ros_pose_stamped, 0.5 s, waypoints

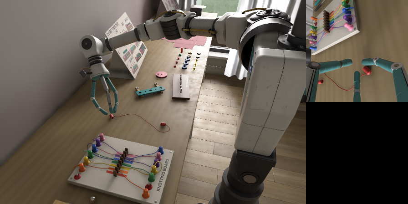R 547 -140 46, -49 45 -75, 55 -51 -66, 26, tips 0 -19 199, 17 10 199, -17 10 199. Base. Camera 114 502 645, 28 -76 -59, -93 -36 1
pose: {position: {x: 0.5469, y: -0.1397, z: 0.0458}, orientation: {x: -0.857, y: -0.372, z: 0.142, w: 0.326}}
gripper: {position: 0.0256}
thumb: {thumb_x: 0.0000, thumb_y: -0.0194, thumb_z: 0.1995}
index: {index_x: 0.0165, index_y: 0.0096, index_z: 0.1993}
middle: {middle_x: -0.0165, middle_y: 0.0097, middle_z: 0.1995}
base: {forward: 0.0000, left: 0.0000, turn_left: 0.000}

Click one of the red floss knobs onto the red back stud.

pose: {position: {x: 0.5527, y: -0.1506, z: 0.0278}, orientation: {x: -0.857, y: -0.372, z: 0.142, w: 0.327}}
gripper: {position: 0.0261}
thumb: {thumb_x: 0.0000, thumb_y: -0.0199, thumb_z: 0.1991}
index: {index_x: 0.0171, index_y: 0.0098, index_z: 0.1990}
middle: {middle_x: -0.0172, middle_y: 0.0103, middle_z: 0.1993}
